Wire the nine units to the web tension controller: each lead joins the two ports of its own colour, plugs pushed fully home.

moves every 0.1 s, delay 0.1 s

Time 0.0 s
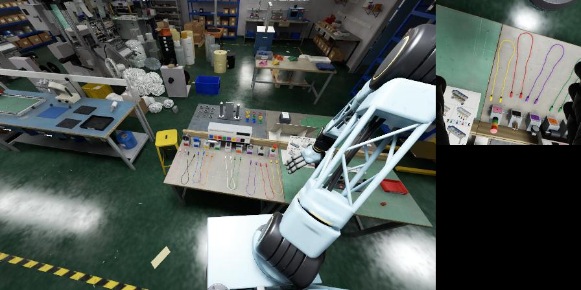C549 R640696374499600500400499495152t500408676i530590678m500590678r470590678e604528325

hold
B503500504
B510500515
B520501530
R498501503 B529501544
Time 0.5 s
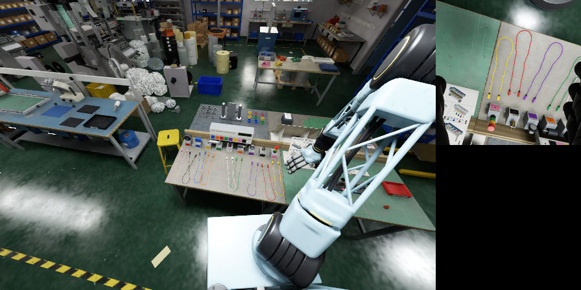C549 R639696374499600500400499495152t500408676i530590678m500590678r470590678e604528324

B537502553
R498500501 B543502562
B546503567
R499500501 B547503569
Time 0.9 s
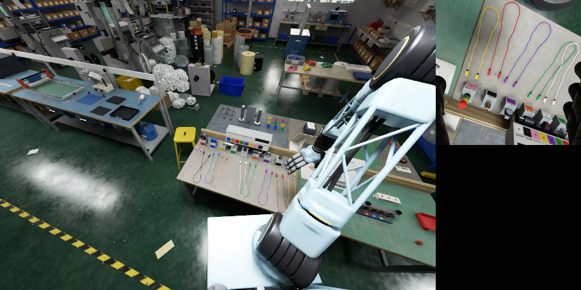C549 R639696374499600500400499495152t500408676i530590678m500590678r470590678e605528321

B545503566
B541502559
B535502550
B527501539
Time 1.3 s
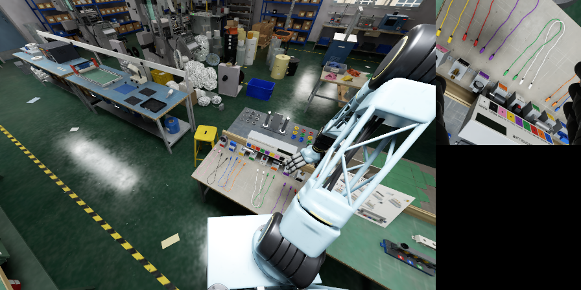C549 R639696374499600499400499495152t500408676i530590678m500590678r470590678e605528322

B518501526
R501499498
R502499497
hold
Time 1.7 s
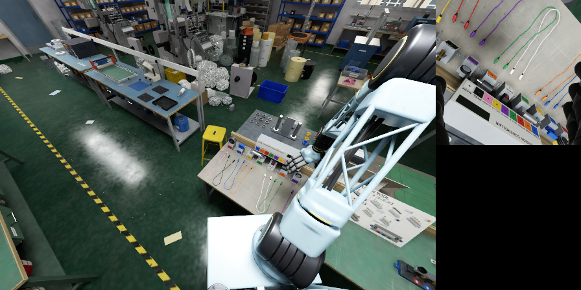C549 R639696374500600499400500495152t500408676i530590678m500590678r470590678e603528324

hold
hold
hold
hold
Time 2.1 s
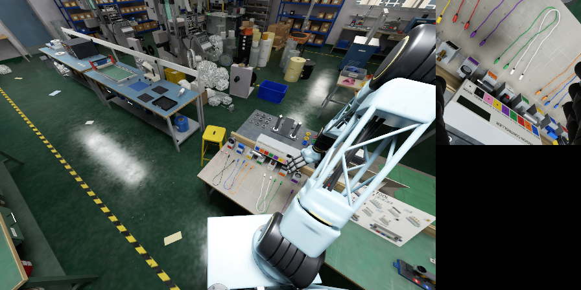C549 R639696374499600500400499495152t500408676i530590678m500590678r470590678e604528324

hold
R500500500
hold
hold
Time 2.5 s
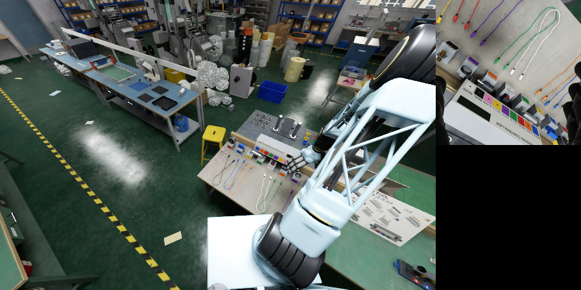C549 R640696374499600500400499495152t500408676i530590678m500590678r470590678e604528324

R500501500
R500503500e500503500
R500507500e500507500
R500511500e500511499
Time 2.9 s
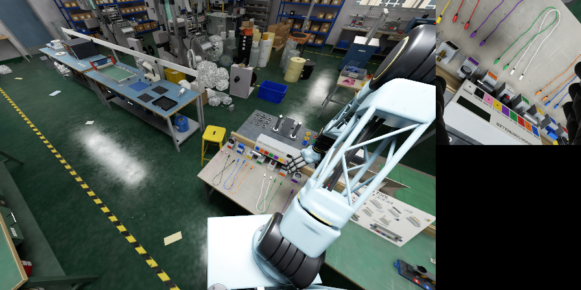C549 R640696374499600500400499495152t500408676i530590678m500590678r470590678e604528325

R500514500e500515499
R500518500e499518499
R500521500e499521500
R499524500e501523501
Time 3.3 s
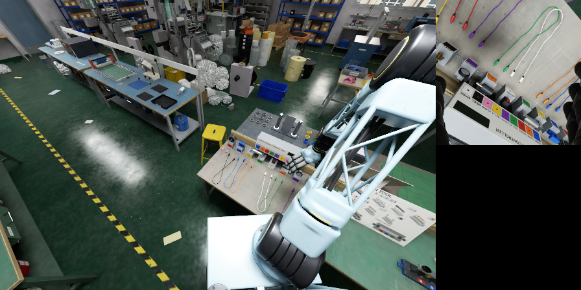C549 R640696374499600500400499495152t500408676i530590678m500590678r470590678e604527325

R500527500e502524503
R500526500e502524503
R500522500e500522500
R500521500e500521499
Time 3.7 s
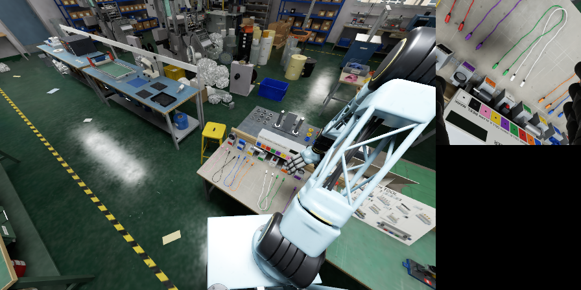C549 R639698374499600499400499495152t500408676i530590678m500590678r470590678e604528326

R500521499e500522500
R500522500e500522500
R500522500e500522500
R500521500e500521500
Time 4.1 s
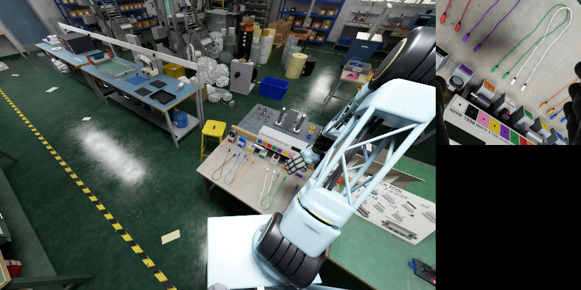C549 R639698374499600500400499495152t500408676i530590678m500590678r470590678e604528326

R500519500e499520499
R500521500e500521500
R499521500e500521500
R500520500e500520500
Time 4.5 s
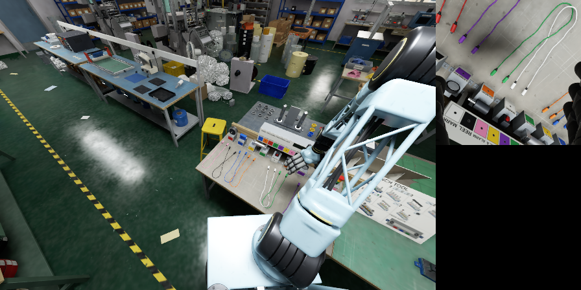C549 R639698374499600500400499495152t500408676i530590678m500590678r470590678e605529326

R500519500e500520499
R500521500e500521500
R500522500e500521500
R500521500e500521500
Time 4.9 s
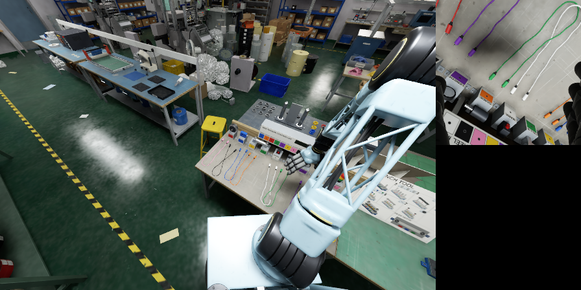C549 R640698374499600500400499495152t500408676i530590678m500590678r470590678e605528326

R500519500e499520499
R500520500e499521500
R500522500e500522500
R500523500e501522500
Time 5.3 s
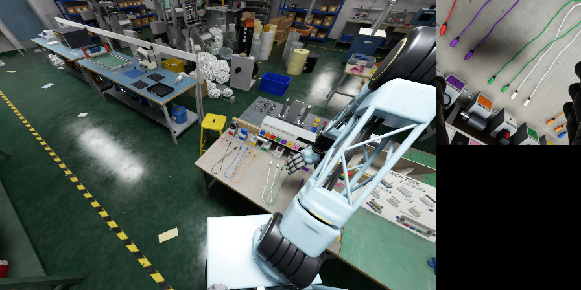C549 R640698374499600500400499495152t500408676i530590678m500590678r470590678e604528326

R500521500e500521500
R499520500e499520500
R499520500e500520500
R500520500e500520500
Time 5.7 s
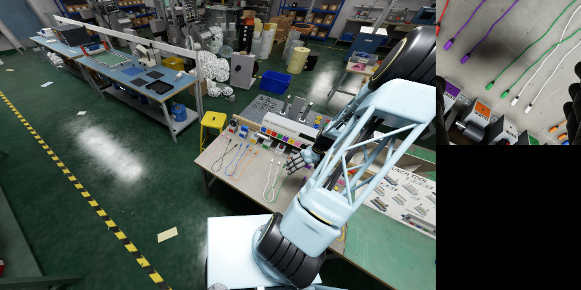C549 R639698374499600500400499495152t500408676i530590678m500590678r470590678e605528326

R501520499e500520499
R500520500e500521499
R500521500e500521500
R500521500e499521500
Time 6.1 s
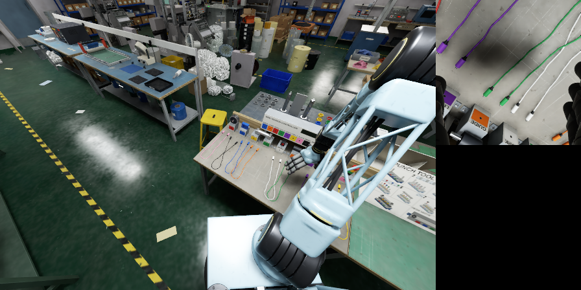C549 R640698374499600500400499495152t500408676i530590678m500590678r470590678e605529326

R500522500e500522500
R500521500e500521499
R500519500e499520499
R500515500e497518497
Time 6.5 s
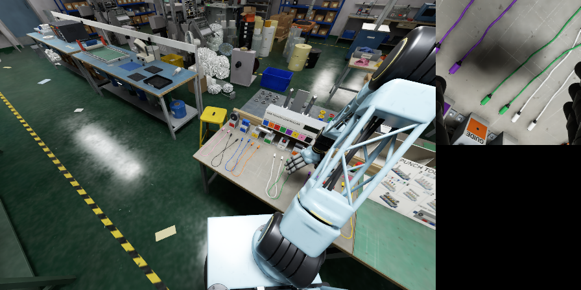C549 R640697374499600500400499495152t500408676i530590678m500590678r470590678e605528325

R499511500e498514497
R499508499e499509499
hold
R500502500
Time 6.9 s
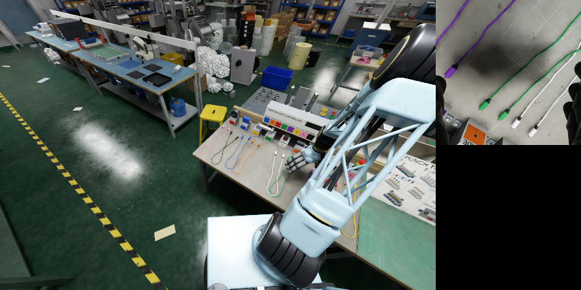C549 R639696374499600500400499495152t500408676i530590678m500590678r470590678e604528324

hold
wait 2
Ri500503499r500503499
Ri500513494r500513494
Ri500520490r500520490
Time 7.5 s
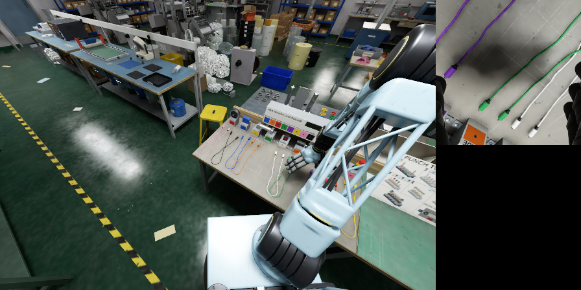C549 R639696374499600500400499495152t500408676i530594677m500590678r470594677e604528325

Ri500528483r500528483
Ri500522485r500522485
Ri500512491r500512491
Ri500506495r500506495
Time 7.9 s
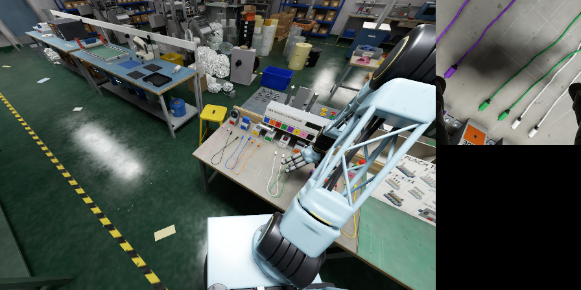C549 R639696374499600500400499495152t500407676i530620661m500590678r470620661e604528325

Ri500503497r500503497
hold
R497501504501501500500t500504500m500496500
R493502511502503500500t500507500m500493500
R489503518503505500500t500510500m500490500
